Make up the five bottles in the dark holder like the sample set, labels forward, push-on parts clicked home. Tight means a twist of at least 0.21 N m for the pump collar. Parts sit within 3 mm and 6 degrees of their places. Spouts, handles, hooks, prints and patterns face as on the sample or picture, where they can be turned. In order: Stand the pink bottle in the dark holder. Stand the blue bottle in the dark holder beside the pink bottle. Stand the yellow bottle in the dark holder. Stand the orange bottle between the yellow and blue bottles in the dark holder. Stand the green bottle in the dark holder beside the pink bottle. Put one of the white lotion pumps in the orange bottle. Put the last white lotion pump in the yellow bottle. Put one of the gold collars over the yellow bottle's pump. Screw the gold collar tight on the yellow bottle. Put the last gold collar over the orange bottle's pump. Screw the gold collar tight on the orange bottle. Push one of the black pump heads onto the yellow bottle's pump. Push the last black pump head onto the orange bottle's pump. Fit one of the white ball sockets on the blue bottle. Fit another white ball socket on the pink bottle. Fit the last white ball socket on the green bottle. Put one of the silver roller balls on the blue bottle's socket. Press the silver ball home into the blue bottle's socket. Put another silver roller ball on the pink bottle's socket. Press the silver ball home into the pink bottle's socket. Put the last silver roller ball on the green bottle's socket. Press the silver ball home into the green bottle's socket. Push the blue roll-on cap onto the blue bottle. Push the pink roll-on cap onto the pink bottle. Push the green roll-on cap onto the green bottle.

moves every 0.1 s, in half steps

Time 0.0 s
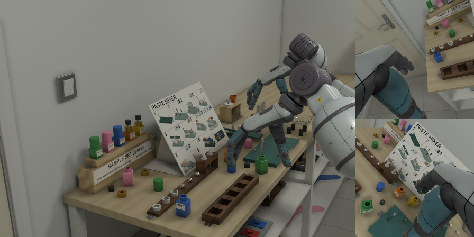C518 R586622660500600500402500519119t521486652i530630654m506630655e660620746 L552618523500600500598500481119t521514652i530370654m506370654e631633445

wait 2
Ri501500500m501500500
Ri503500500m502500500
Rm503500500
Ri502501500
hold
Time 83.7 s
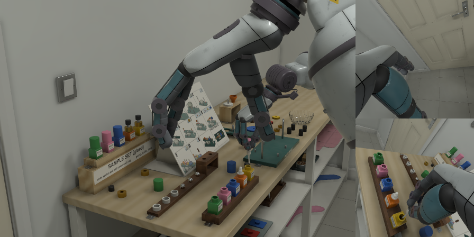C518 R560641611498600497403497475000t522552653i535570655m509566654e691575664 L514551398500600500600500497119t521514652i530370654m506370654e594583347

R504506504491500508500
R501516501494500505500
R500532500
R500544500e493508501
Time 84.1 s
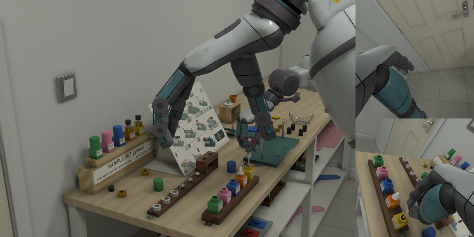C518 R561644611494600493403492475000t522552653i535570655m509566654e694573664 L514551398500600500600500497119t521514652i530370654m506370654e594583347

R500546500e494510503
R500538500501500501500
R500526500
R500522500
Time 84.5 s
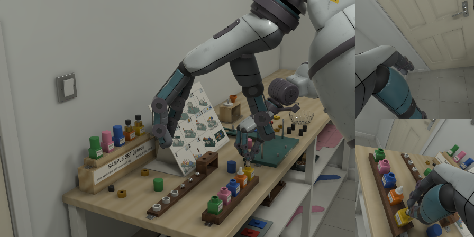C518 R561652611494600493403492475000t522552653i535570655m509566654e692575664 L514551398500600500600500497119t521514652i530370654m506370654e594582347

R500520500
R500522500
R500522500
R500514500
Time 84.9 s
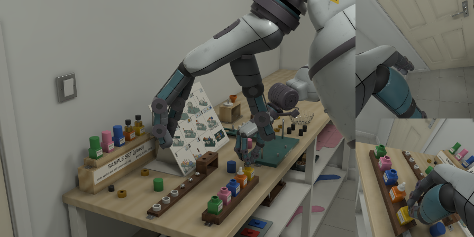C518 R560657611494600493403492475000t522552653i535570655m509566654e691575664 L514551398500600500600500497119t521514652i530370654m506370654e594582347

hold
hold
R500500500t501507498
Rt500503499i499498499m500501500
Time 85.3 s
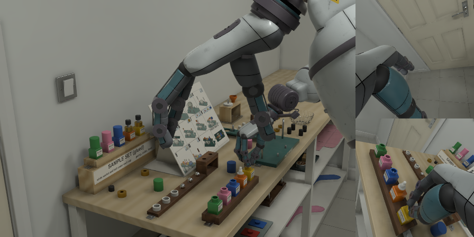C518 R560657611494600493403492475000t522551653i535570655m509566654e691575664 L514551398500600500600500497119t521514652i530370654m506370654e594582347

Rt500494500i499503500m500507501
Rt500488500i500506500m500511501
Rt500488501i500506500m500510501
Ri499504499m500509501
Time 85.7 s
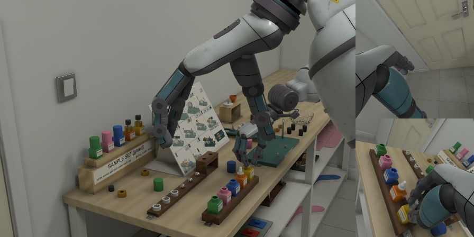C518 R560657611494600493403492475013t522542653i535577655m509573653e691575664 L514551398500600500600500497119t521514652i530370654m506370654e594582347

Rt500497500m501507501
Rm501506502
R500498500t500499500i499500500m501506502
R494482500500502500500t500495500i498504500m501510502
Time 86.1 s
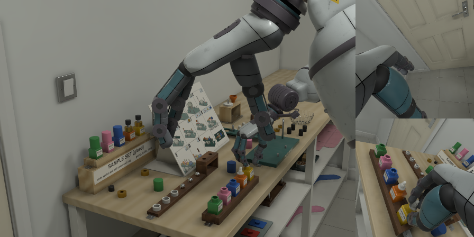C518 R560657611494600493403492475020t522539653i534580654m509578654e691575664 L514551398500600500600500497119t521514652i530370654m506370654e594582347

R486466499500508500500t500492500i498508500m500513501
R459458496499524499500t500490500i498511500m500515500
R434464495500542497500t500492500i500508500m500507499
R408478494503556497500t500495500i501503500m500500499
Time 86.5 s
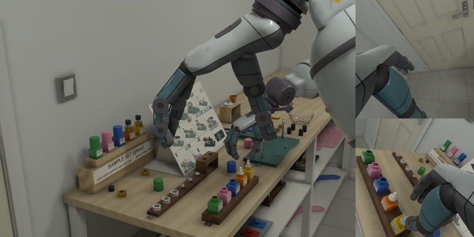C518 R553650611494600494401493491043t521529653i532591654m509594655e685578665 L514551398500600500600500498119t521514652i530370654m506370654e595582347

R397488493503564497500m500496500
R391496493503568497500i501499500
R391498493503568497500
R393502492503566497500e340560475
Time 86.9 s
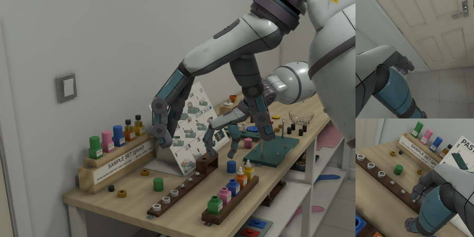C518 R535648610495600497405496530043t521527653i533590654m509590655e658590665 L514551398500600500600500497119t521514652i530370654m506370654e594582347

R393502492503566497500e335552460
R391502493503566497500e340546451
R393504494502566496500e342542438
R393506497502566496500e349538428
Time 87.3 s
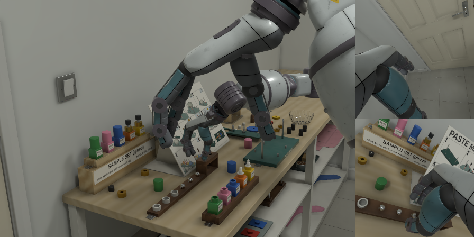C518 R511649609497600499432499573043t521526653i534590654m509590655e627599656 L514551398500600500600500497119t521514652i530370654m506370654e594582347

R392510500502564496500e354532419
R393516507502560496500e367524415
R394522517503556497500e383520415
R398530530501548499500e398516417
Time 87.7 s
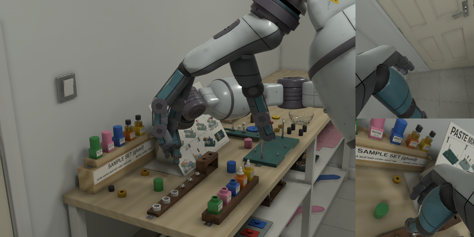C518 R492651610500600499464501593043t521526653i534590654m509590655e600604640 L514551398500600500600500498119t521514652i530370654m506370654e594583347

R403538542503540500500e416516422
R412546555503530500500e431512430
R422552560503522500500e442512436
R437550565503514503500e457510452
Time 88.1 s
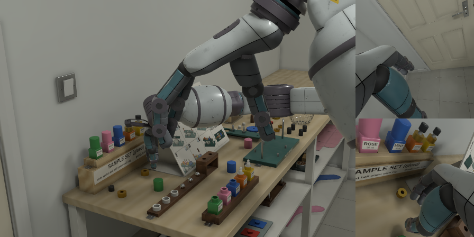C518 R473659619501600499490501599043t521526653i534590654m509590655e585607625 L514551398500600500600500498119t521514652i530370654m506370654e594582347

R453548564503508503500
R470538557503504503500
R482528543
R492514524
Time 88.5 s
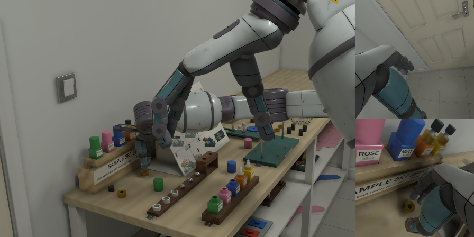C518 R465667631501600499496501600043t521526653i534590654m509590655e580609620 L514551398500600500600500497119t521514652i530370654m506370654e594583347

R497506511
hold
hold
R501514507
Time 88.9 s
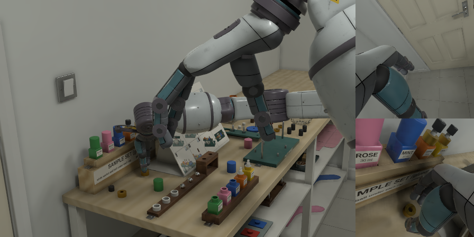C518 R464668633500600500495500600043t521526653i534590654m509590655e580609620 L514551398500600500600500497119t521514652i530370654m506370654e594583347

R501526516
R501534513
R500530506t500502500i500499500m500498500
R500524500t500505500i500496500m500495500
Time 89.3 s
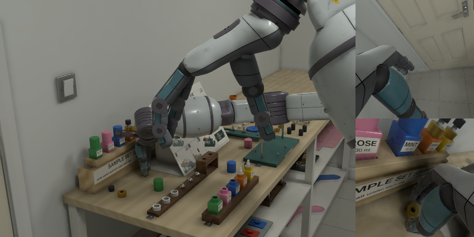C518 R464674635500600500495500600043t521527653i534590654m509590655e580611619 L514551398500600500600500497119t521514652i530370654m506370654e594583347

R500516500i500496500m500495500
Rt500505500i500496500m500494500
Rt500505500i500496500m500494500
Rt500505500i500496500m500494500
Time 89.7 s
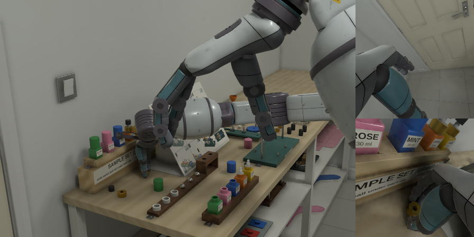C518 R464675635500600500495500600032t521531654i534585654m509582655e580612619 L514551398500600500600500498119t521514652i530370654m506370654e594583347

Rt500506500i500496500m500494500
R500508503t500506499i500496500m500494499
Rt500502499i500496500m500499499
Ri500496500
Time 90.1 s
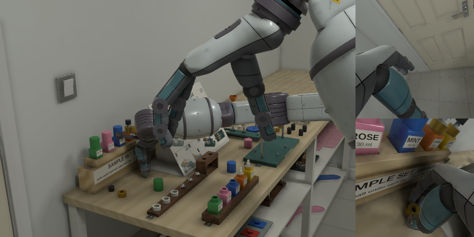C518 R464675635500600500495500600026t521532654i534580655m509577655e580612619 L514551398500600500600500497119t521514652i530370654m506370654e594583347

Ri500495500
Rt501505499i500499500m500498500
Rt501511498i499498499m500496499
Rt502516497i499496498m499494498
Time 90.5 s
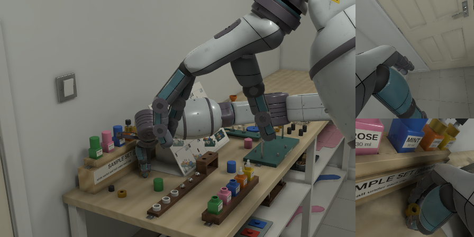C518 R464675635500600500495500600025t521532653i534578655m509577654e580612619 L514551398500600500600500497119t521514652i530370654m506370654e594583347

R500502500t502516496i499495498
R500496500501502499500i499494498m500493497
R502480496t501514497
R504464483500500500500t500513497i499493498e500478508
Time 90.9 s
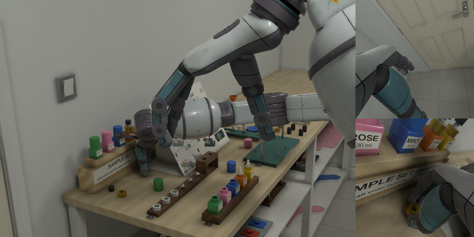C518 R464674635500600500496500600023t522535653i533579654m509577654e580612619 L514551398500600500600500497119t521514652i530370654m506370654e594583347

R511450458500498500500e504478513
R520444433500494500500e510484518
R537442421500486500500e525488534
R555442424500478500500e541486552
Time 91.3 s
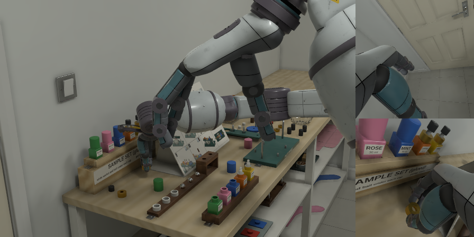C518 R468663623499600501491499600023t522535653i533579654m509577654e583608623 L514551398500600500600500497119t521514652i530370654m506370654e595582347

R574446436499466499500e563486570
R585450445497456497500e574484576
R592454455497448497500e585482579
R591460461497440497500e591480577
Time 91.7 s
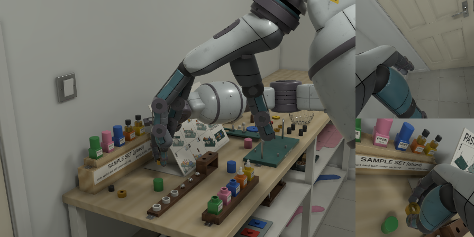C518 R484653611499600501464499593023t522535653i533579654m509577654e597605638 L514551398500600500600500497119t521514652i530370654m506370654e594583347

R586466470499434499500e602476578
R585474480499426499500e609474574
R581482491497422497500e621474571
R579486498496418498500e626470565
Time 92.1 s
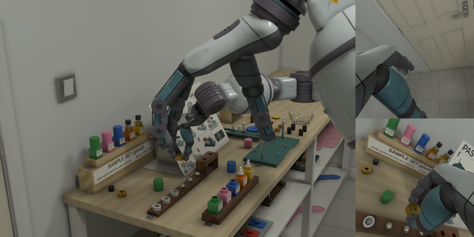C518 R501647607500600501423499564023t522535653i533579654m510577654e619600653 L514551398500600500600500497119t521514652i530370654m506370654e594583347

R578490503496416498500e626468556
R576492504497414500500e624466547
R573492507497414500500
R573492507497414500500
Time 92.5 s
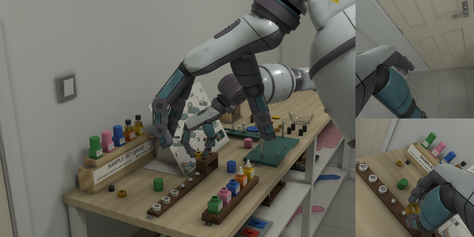C518 R515646607500600501402500518023t522535653i533579654m510577654e643593662 L514551398500600500600500497119t521514652i530370654m506370654e594583347

R570490506497418500500
R569492505497420500500
R568492506497422500500
R565492506497422497500
